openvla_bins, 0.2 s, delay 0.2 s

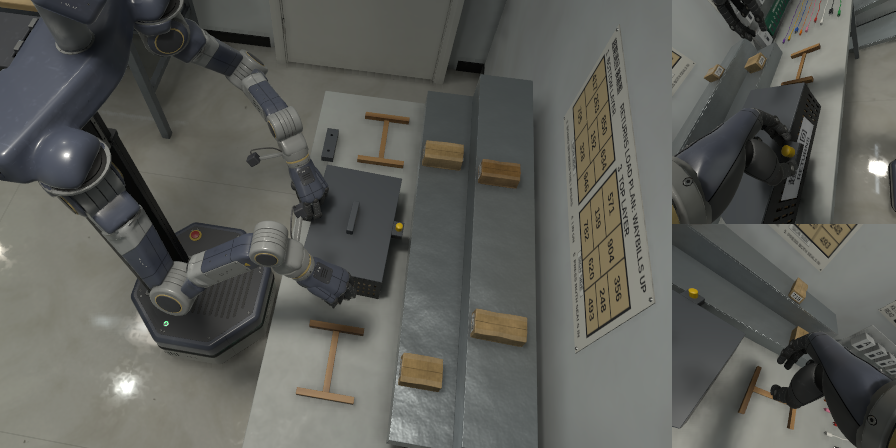R -9 143 1151, 1 45 89, 97 23 -12, 33, tips 14 23 125, 24 71 125, 6 70 125, -10 40 66, -21 39 60. L -76 -43 1357, 0 47 88, -50 -76 41, 31, tips 15 -24 124, 24 -69 125, 6 -70 125, -10 -40 62, -22 -40 55. Base. Camera 1312, 0 -47 -88

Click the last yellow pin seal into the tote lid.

128 128 128 128 128 128 87 128 128 128 128 128 128 128 128 128 128 128 128 128 128 128 129 115 115 128 128 128 85 128 128 128 128 128 128 128 128 128 128 128 128 128 128 128 128 128 128
